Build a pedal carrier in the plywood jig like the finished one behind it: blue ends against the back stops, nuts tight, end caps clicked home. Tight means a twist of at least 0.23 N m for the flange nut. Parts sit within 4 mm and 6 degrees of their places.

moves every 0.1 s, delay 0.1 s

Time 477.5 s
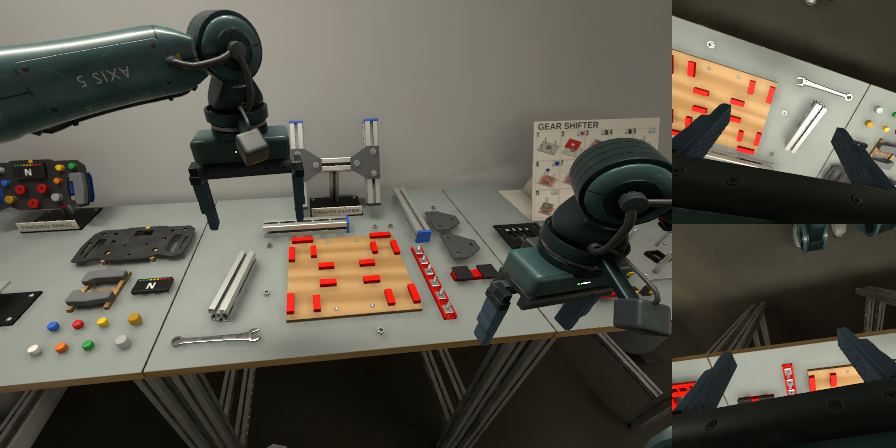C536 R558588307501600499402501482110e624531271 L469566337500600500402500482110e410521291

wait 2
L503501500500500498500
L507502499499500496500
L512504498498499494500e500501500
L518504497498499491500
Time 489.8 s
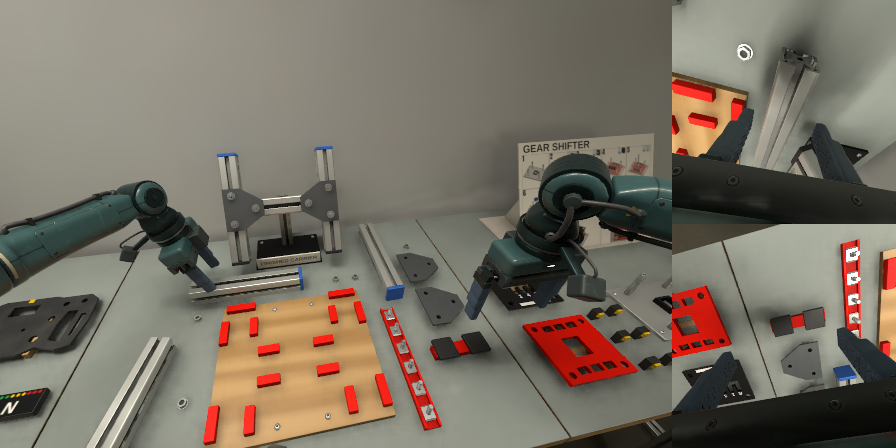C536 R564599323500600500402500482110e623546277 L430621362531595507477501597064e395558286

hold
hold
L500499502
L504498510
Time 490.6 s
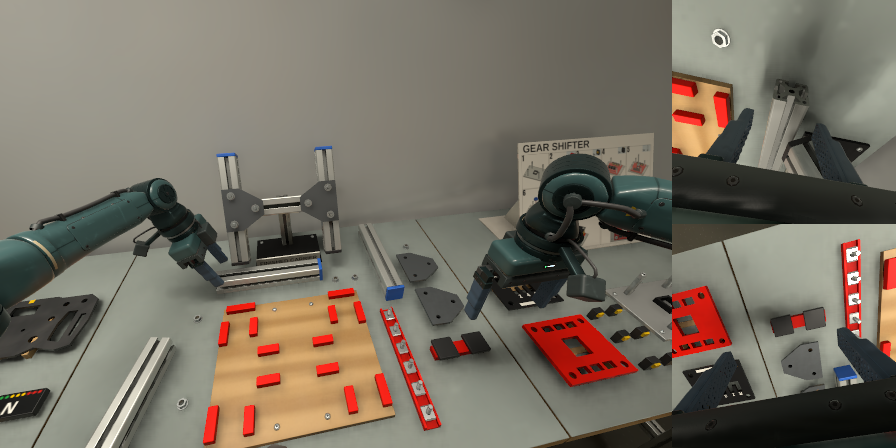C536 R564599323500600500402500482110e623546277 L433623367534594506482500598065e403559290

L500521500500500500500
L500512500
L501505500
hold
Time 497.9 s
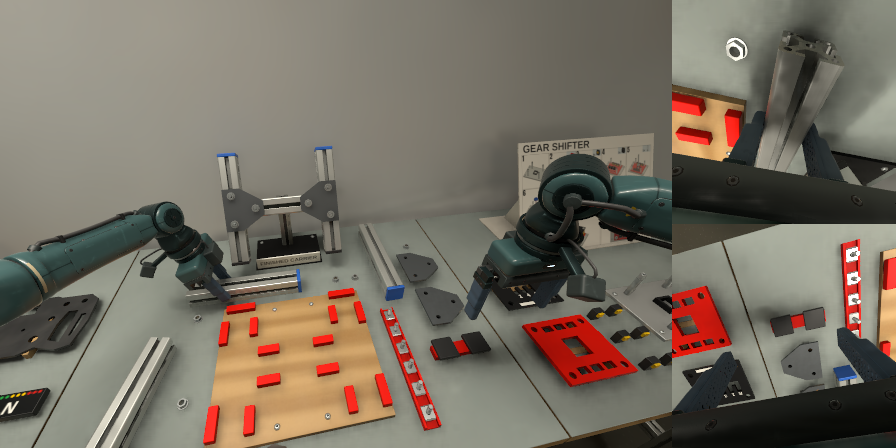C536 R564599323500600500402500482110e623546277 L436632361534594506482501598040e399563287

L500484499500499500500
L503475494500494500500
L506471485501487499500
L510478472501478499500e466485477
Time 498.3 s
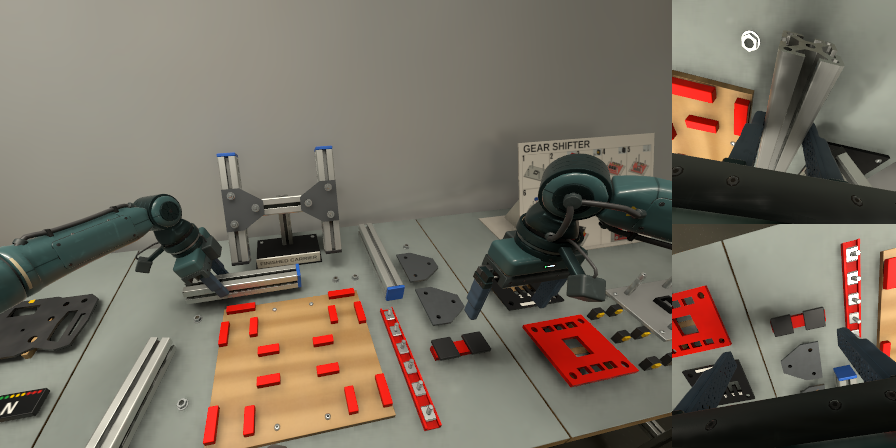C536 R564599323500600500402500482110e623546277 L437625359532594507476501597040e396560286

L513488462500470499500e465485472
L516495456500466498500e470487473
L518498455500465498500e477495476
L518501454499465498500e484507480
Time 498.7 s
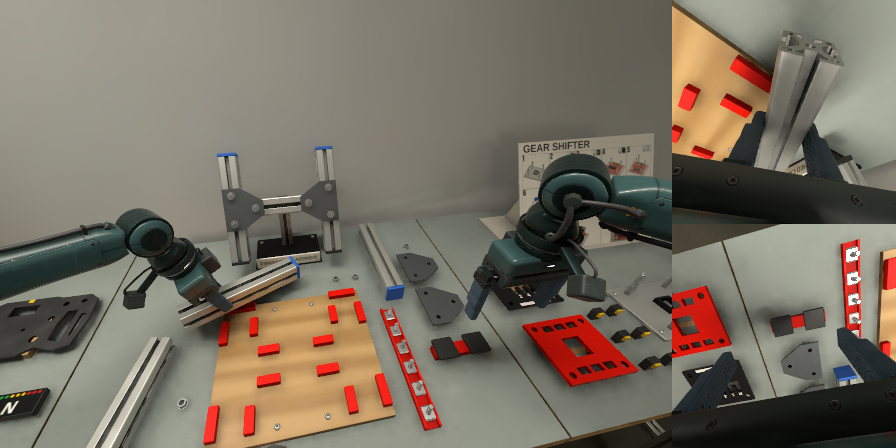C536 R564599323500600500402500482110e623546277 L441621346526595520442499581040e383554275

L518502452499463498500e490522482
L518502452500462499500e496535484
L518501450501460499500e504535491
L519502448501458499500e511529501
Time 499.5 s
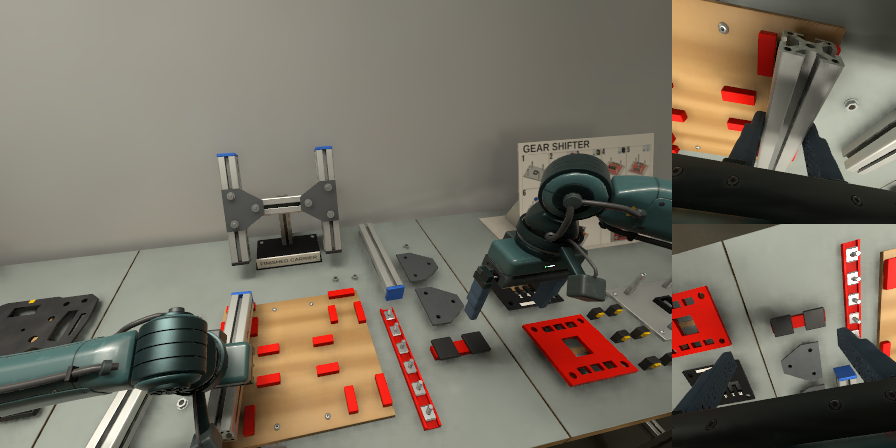C536 R564599323500600500402500482110e623545277 L454623308496594534401500488040e384572270

L501499499
hold
hold
L500500500502500497500
L499502500503500493500
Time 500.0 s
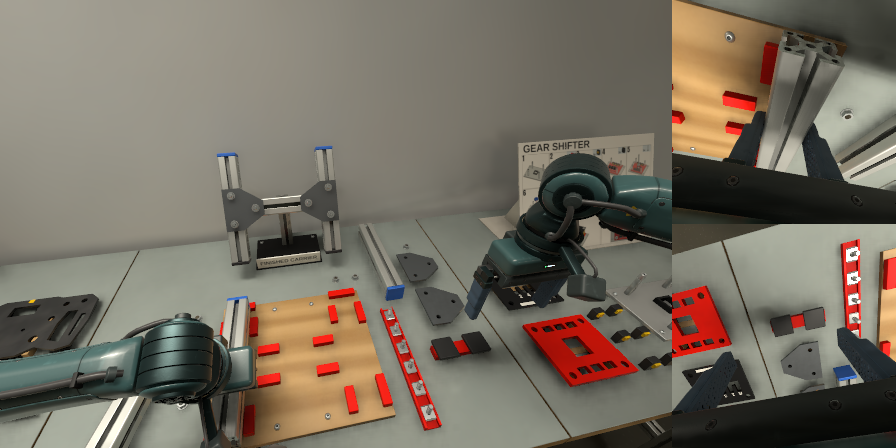C536 R564599323500600500402500482110e623545277 L455624306494594532402500481040e385573271

L498503499503500493500
L499504500
L500503500
L499501500501500502500
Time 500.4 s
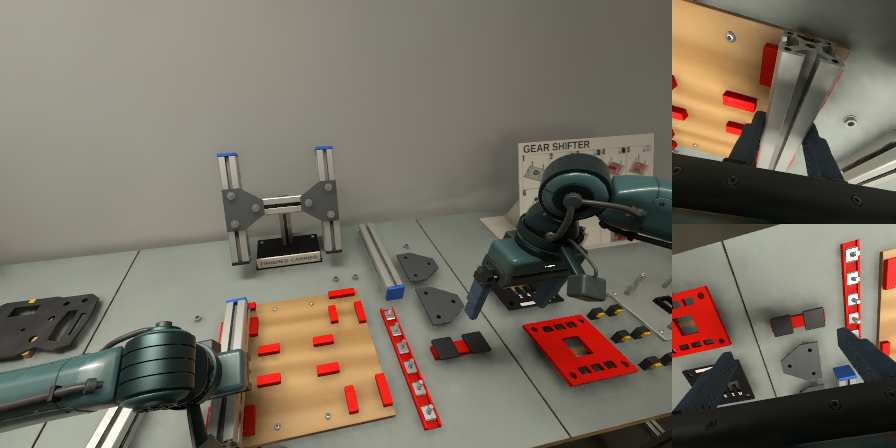C536 R564599323500600500402500482110e623546277 L455625306501594535402508481040e382574266

L499501499500500505500
L499502499499500507500
L500503500499500506500
L500504502
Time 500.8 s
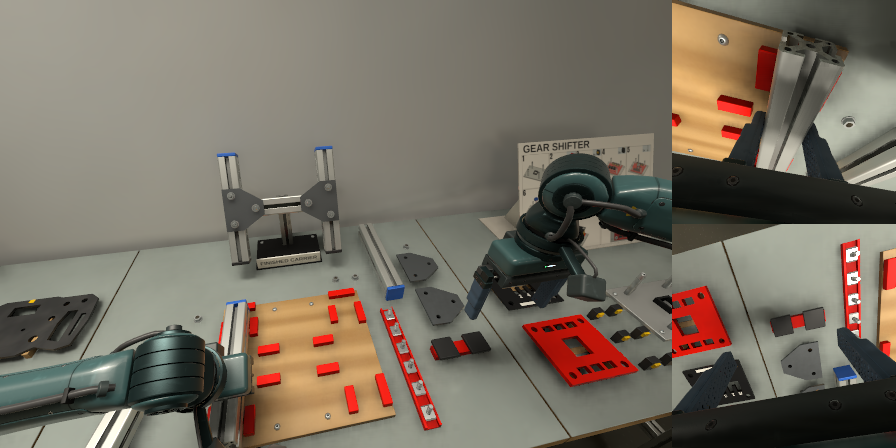C536 R564599323500600500402500482110e623545277 L455627306496594534402502482040e384575268

L500503502
L500502502
L500500502
hold
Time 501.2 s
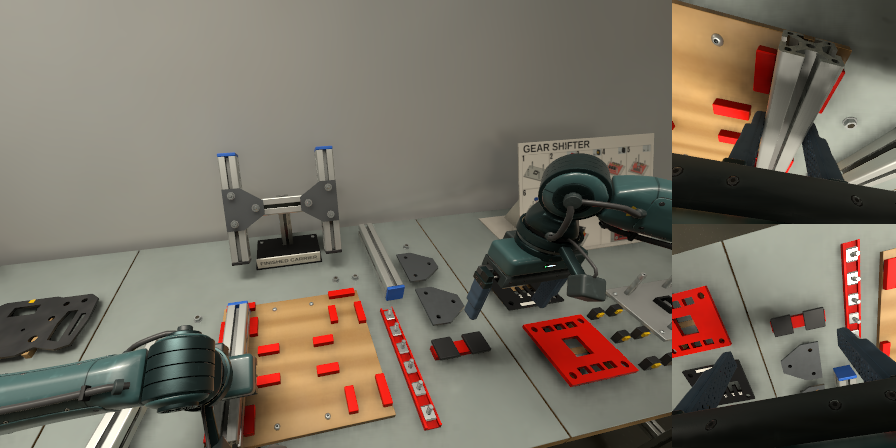C536 R564599323500600500402500482110e623545277 L455629307494594534402500482040e385575269

hold
L500500501499500500518
hold
L500501500
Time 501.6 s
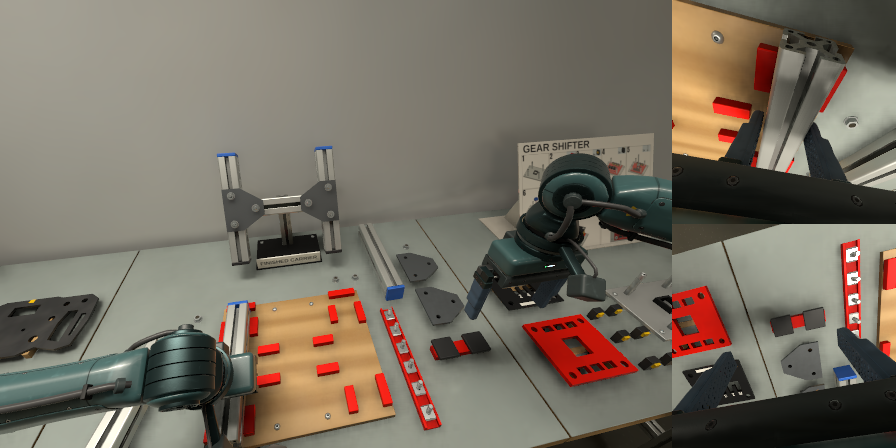C536 R564599323500600500402500482110e623546277 L454629307494594534402500481049e385575269

hold
R497502502500500500460 L500497499
R488507507500500500460 L500485499
R478514514500500499460 L496474499499501500506
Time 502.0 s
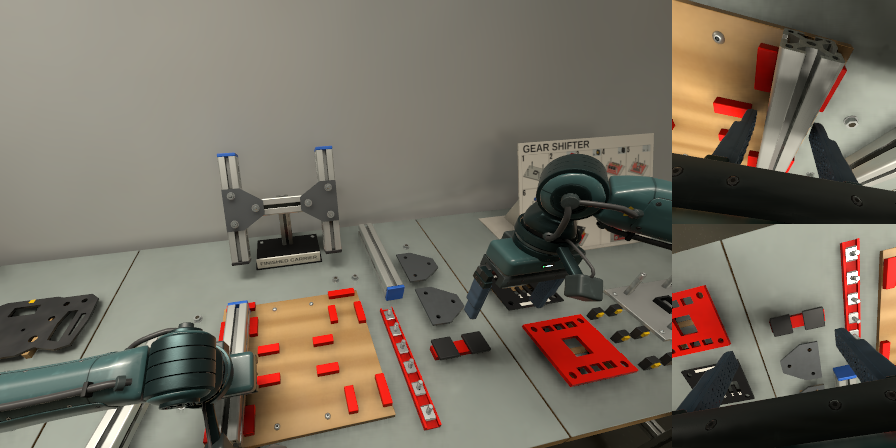C536 R563599324500600500402500482101e623546277 L455628307494594533402500481058e385575269

R466522521500500499460 L483471496496503499500
R458526526500500500460 L467478492492505499500
R453528527500500500460 L451493488487507498500e465474460
R452529528500500500460 L441506486485508498500e465475450
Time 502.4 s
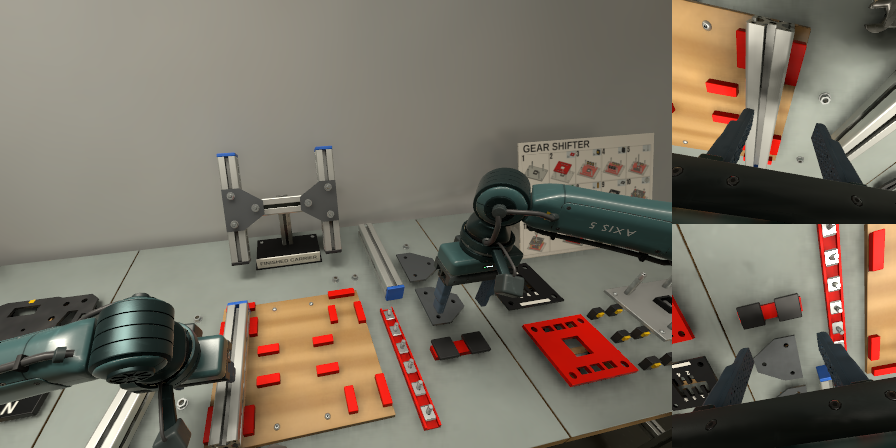C536 R551607331501600499402501482070e614549292 L448618305496596528401500485064e378568265

R454529528500500500465 L438512485484509499500
R458527526 L442512485485509499500
R467521520 L455510489488507500500
R477514514 L468507492492505500500
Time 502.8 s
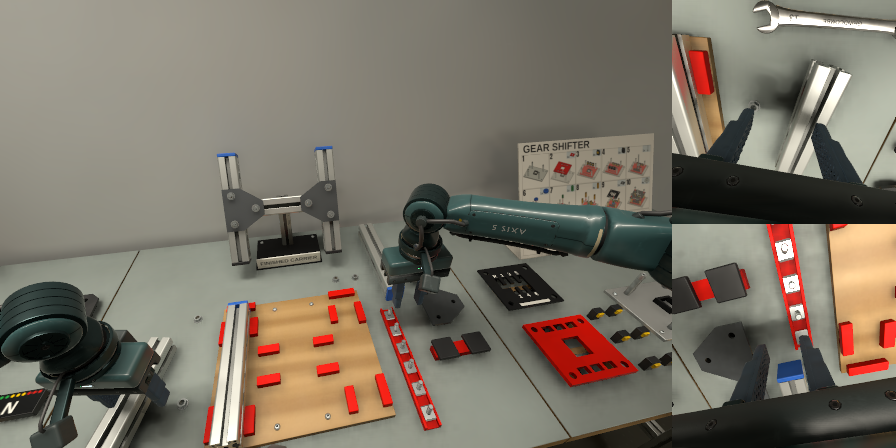C536 R530620344501600499402501482029e597555307 L421622299500600505400500499064e367560246

R488507507 L484503496
hold
L500500500
hold
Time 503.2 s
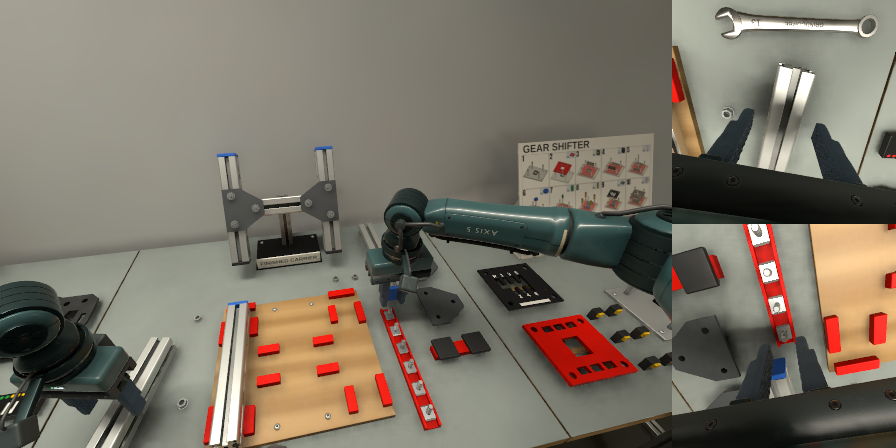C536 R526623346501600499402501482026e590557311 L415623298501600500400501502064e365558241

R500502501 L500501503
R500511501 L500503512
R500519501 L500507519
R500521501 L500511521
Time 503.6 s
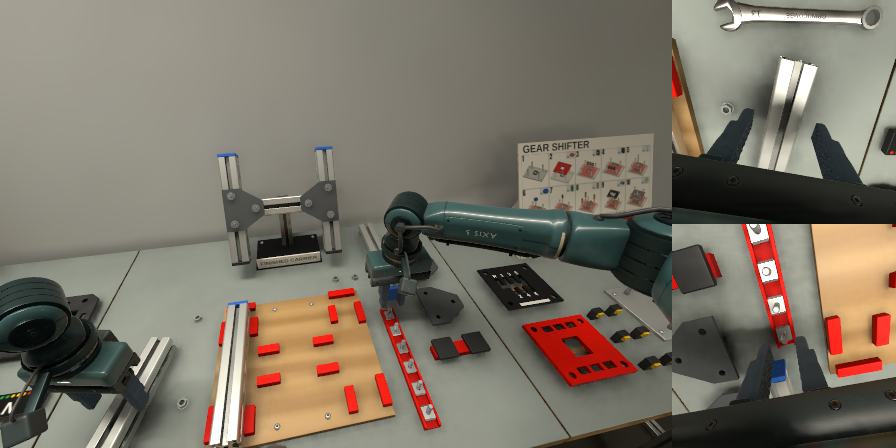C536 R526625347501600499402501482026e590558311 L415624300500600500400500502064e366559243

R500516501 L500514516
R500510500 L500517509
L500516503
L500510500
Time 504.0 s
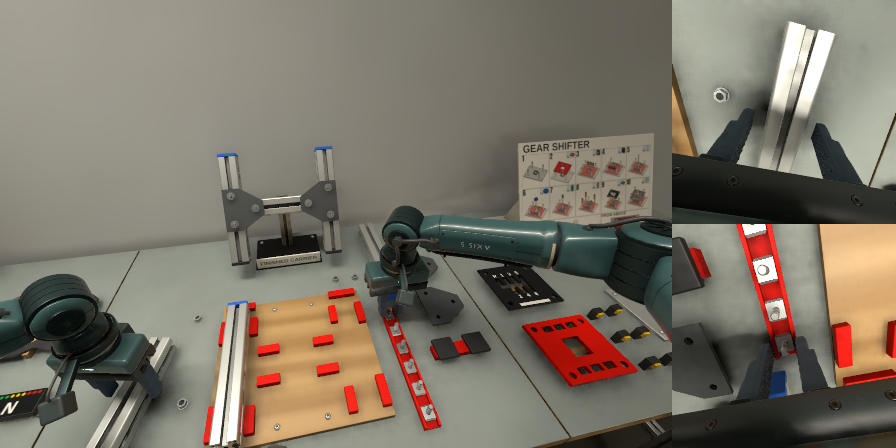C536 R526632347501600499402501482026e589561311 L415631306500600500400500502064e368562248

L500504500500500500500
R500500500
hold
R500500500500500500474 L500500500500500500460
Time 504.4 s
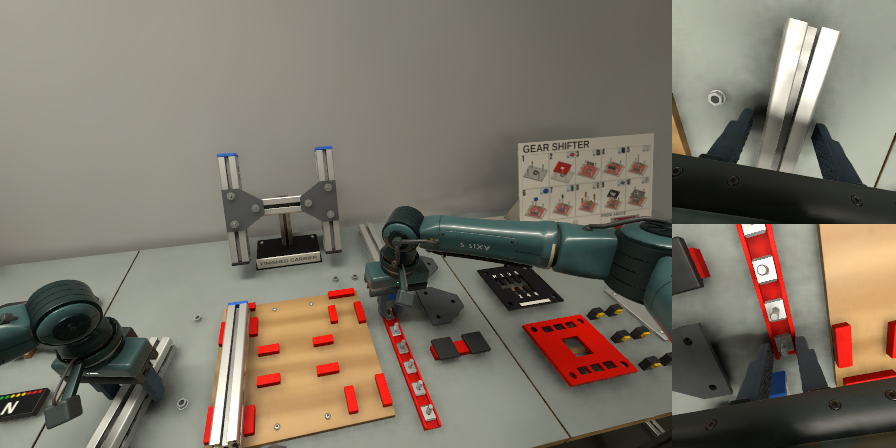C536 R526632347501600499402501482026e589561311 L415632306500600500400500502064e368563248

L500500500500500500460
L500500500500500500460
L500500500500500500460
L500500500500500500460
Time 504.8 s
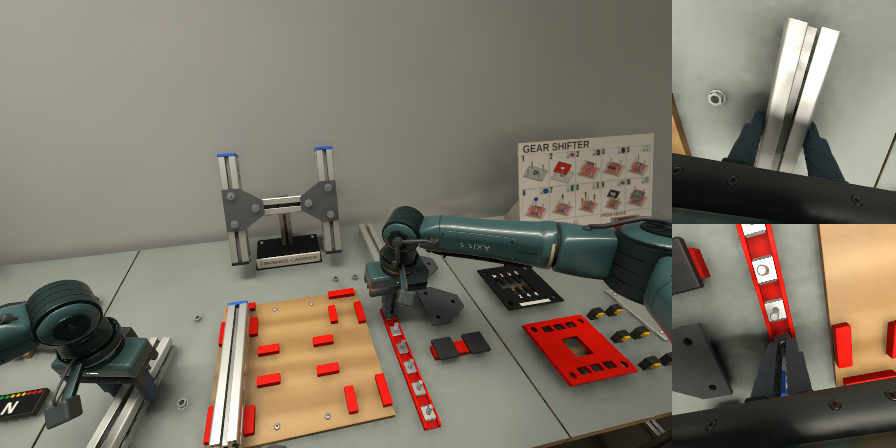C536 R526632347501600499402501482007e589561311 L415632306500600500400500502041e368563248

hold
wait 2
L500492500
L501483500500501500500
L507473502500506500500
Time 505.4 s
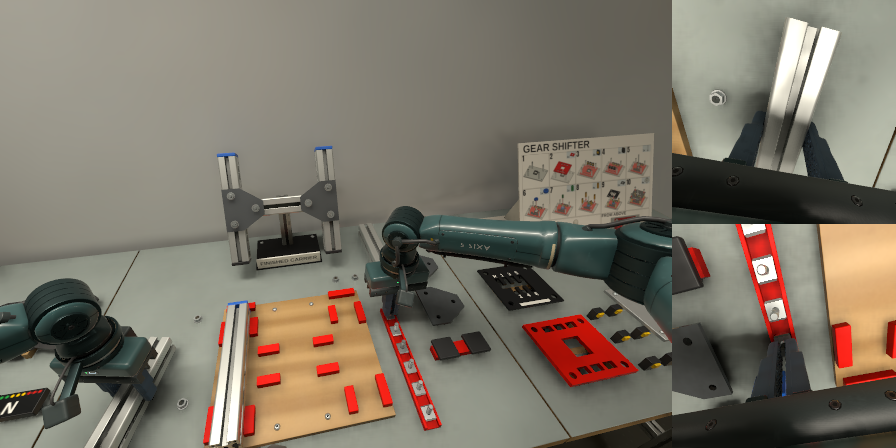C536 R526632347501600499402501482006e589561311 L415632306500600499400500502040e368563248

L516468504500514500500
L534469508500529500500e509492527
L549473511500543500500
L558478513500551500500
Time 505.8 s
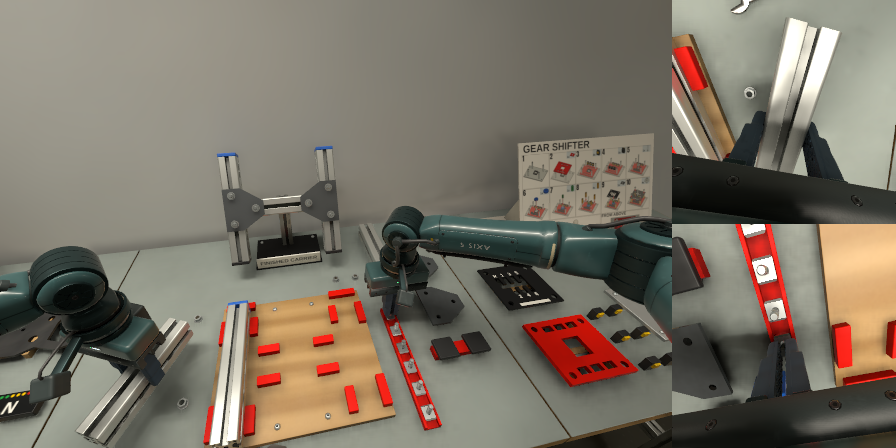C536 R526632347501600499402501482006e589561311 L424619308500600499405500532040e370560253

L560481513500552500500
L561482513500549500500
L562482513500545500500e541494547
L562482514500536499500e546492544
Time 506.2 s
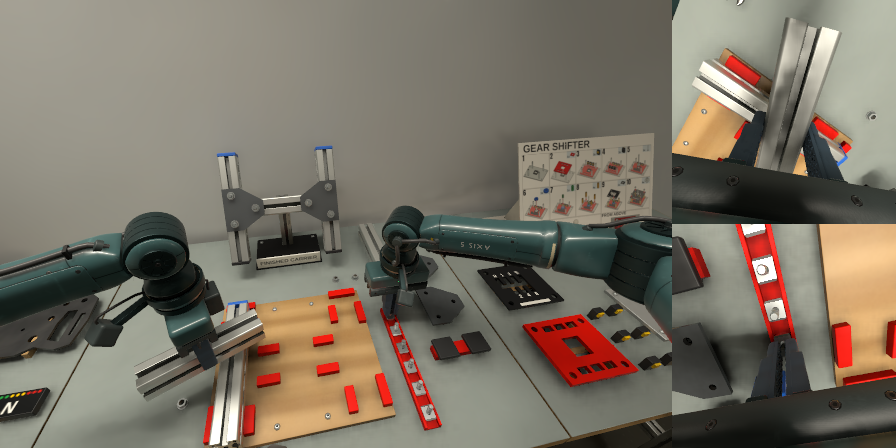C536 R526632347501600499402501482006e589561311 L449611314499600499451501587040e382560273

L561484514500527499500e548492539
L558495512500515499500e548498532
L551509511501505500500e545505524
L535526508e532513513
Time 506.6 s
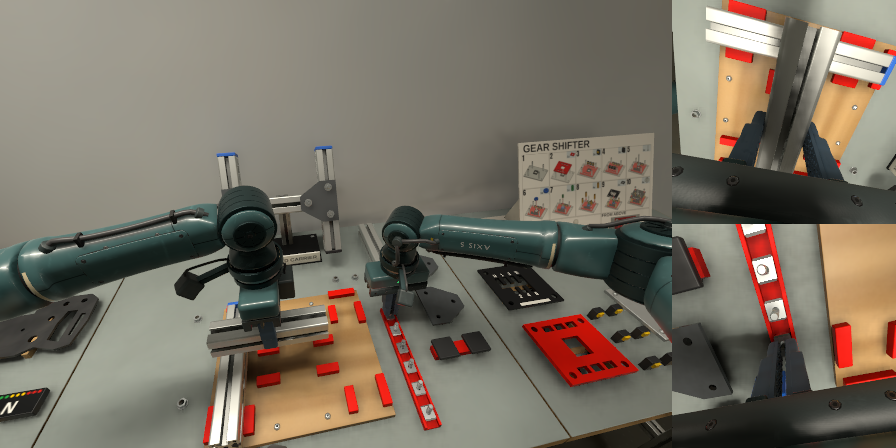C536 R526632347501600499402501482006e589561311 L474607319500600499482501598040e402557290

L519537504e516518503
L506538501
L501531501
L500518500
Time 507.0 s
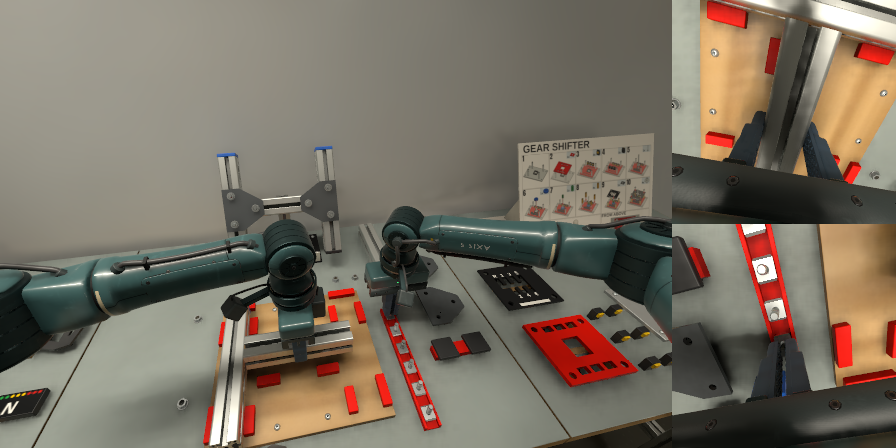C536 R526632347501600499402501482006e589561311 L482621321500600499482501598040e412564293

L500506500500500500500
hold
hold
L497500500495500499500
